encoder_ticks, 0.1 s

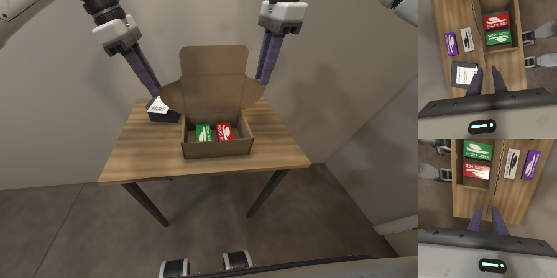R joints 115 25 -93 56 105 -109 -56, 560 -214 205, 0 0 -100, 100 -1 0, 26. L joints 103 22 -76 59 104 -102 -48, 563 111 184, 0 -29 -96, -100 1 0, 26. Torso joints 196. Base. Head -6 47. Camera 149 -8 385, 68 -7 -73, -10 -99 0
3355,2329,994,2685,3240,809,1409,26,3224,2303,1189,2722,3234,886,1505,26,196,0,0,2048,1981,2578

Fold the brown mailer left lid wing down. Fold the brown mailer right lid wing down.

3328,2353,996,2734,3230,836,1430,26,3195,2310,1188,2756,3223,914,1519,26,196,0,0,2048,1981,2578
